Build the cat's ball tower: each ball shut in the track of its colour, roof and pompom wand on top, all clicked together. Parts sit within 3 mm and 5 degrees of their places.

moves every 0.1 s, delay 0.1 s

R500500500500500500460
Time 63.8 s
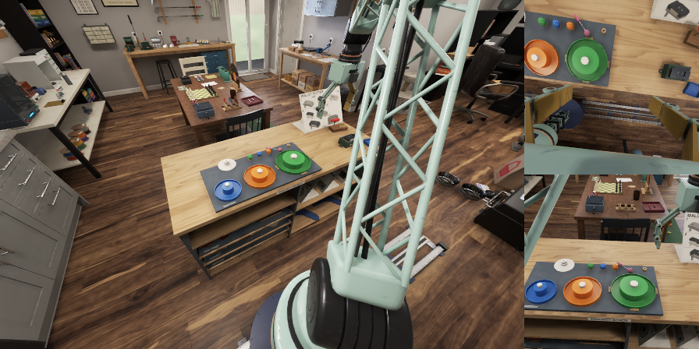C545 R594605469500600500589500546176e567475364

R491505501500502500460
R477512502500504500460
R463520503500506500460
R454524503500508500460
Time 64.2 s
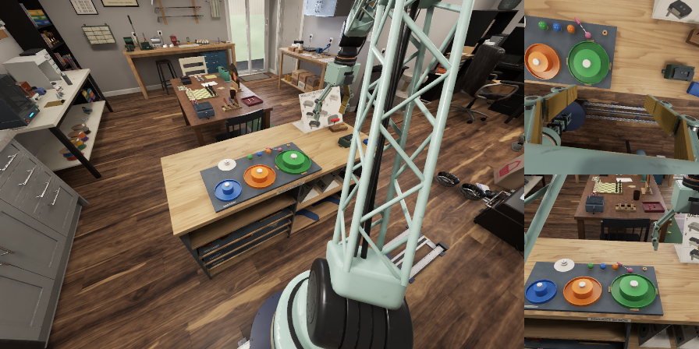C545 R588609470500600500590500543152e565475365

R449527504500509500460
R447528504500509500460
R448528504500508500460
R449526504501508501460
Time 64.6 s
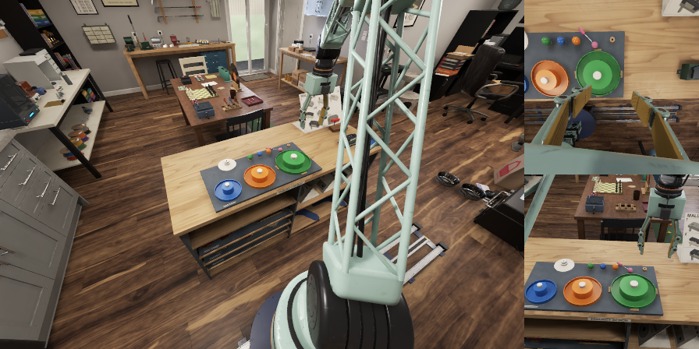C545 R570619471501600499595499532101e555477369

R449527504501509501471
R448527504501509501500
R448528504501509501500
R448527503500509502500
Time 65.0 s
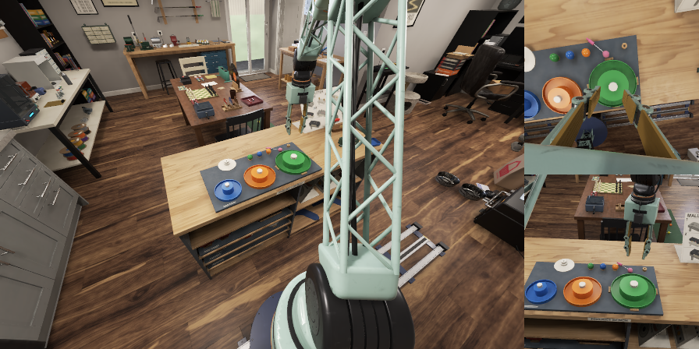C545 R545632473501600500598499518058e544481374

R449527504500509502500
R449528505501508501500
R448528504501508501500
R448528504501509501500
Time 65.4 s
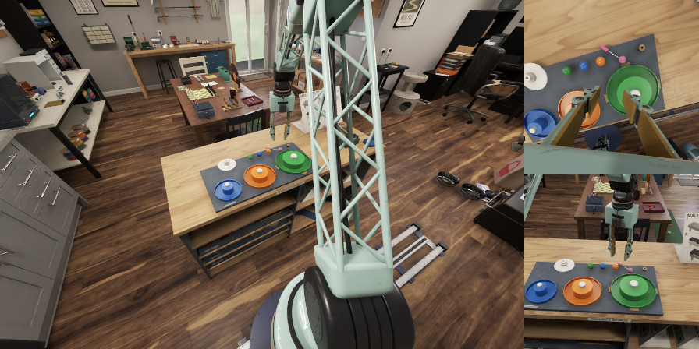C545 R524643475501600499600499505058e533487381

R448527504501509502500
R448527504501509502500
R450527504501508501500
R452527504501508501500
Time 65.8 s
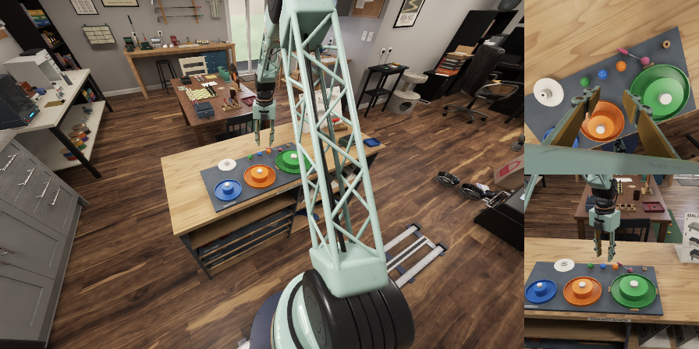C545 R502655477501600499600499491058e520495386

R458524503501507502500
R465521503501506502500
R473519503501505502500
R480516502501504501500
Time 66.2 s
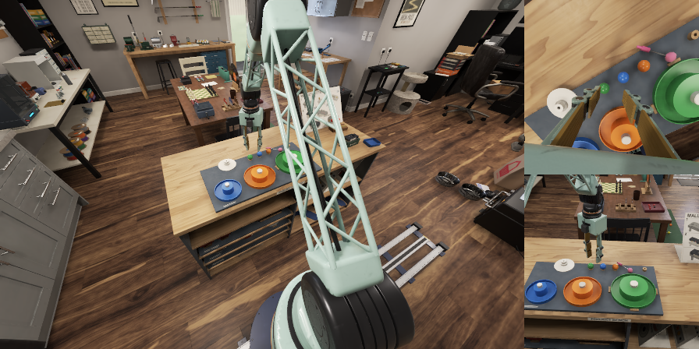C545 R485665478501600499598499482058e509503391

R489511501
R496507501501501501500
R500503500
hold
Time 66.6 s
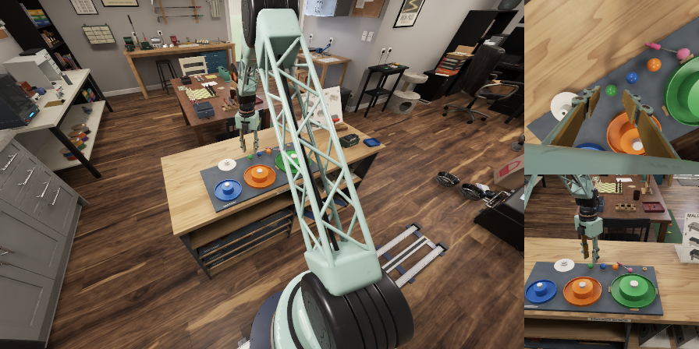C545 R481669478501600500598499479058e505507393

hold
R500501500
R500513500
R500525500
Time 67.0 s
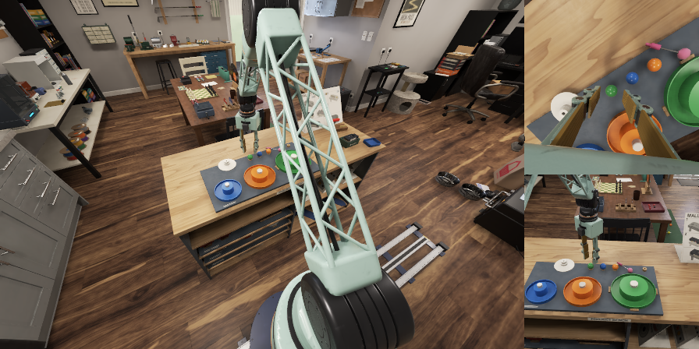C545 R481669478500600500598500478058e505507393

R501528500
R501520500500500500464
R500509500
R499505500
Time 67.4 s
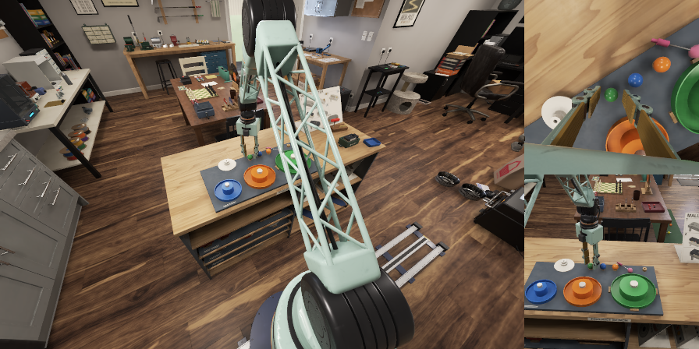C545 R481679478500600500598499479051e504513396

hold
hold
hold
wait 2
R508491496
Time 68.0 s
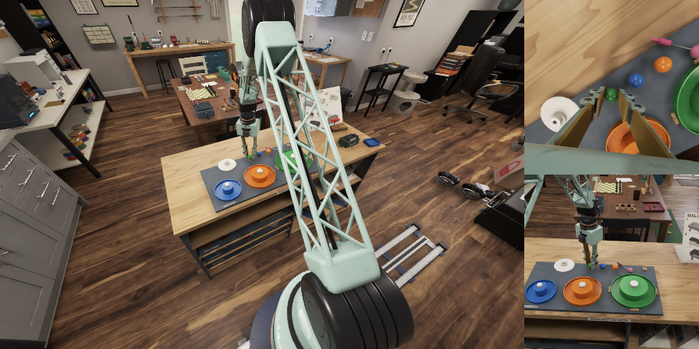C545 R481680478500600500598500478034e504513397

R518481492
R532477485
R542481481
R548487478
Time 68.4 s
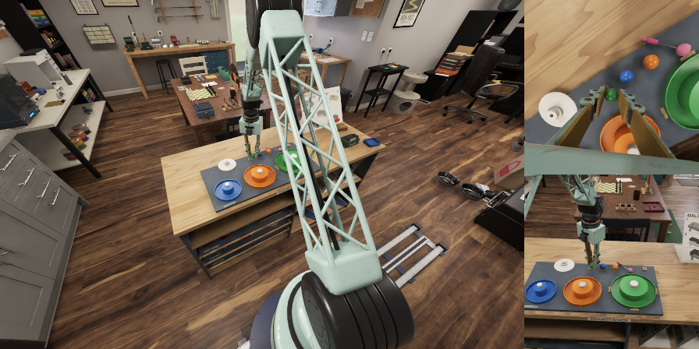C545 R488674475500600501598500479034e509506393

R550488477
R550490477
R550490477
R550490477
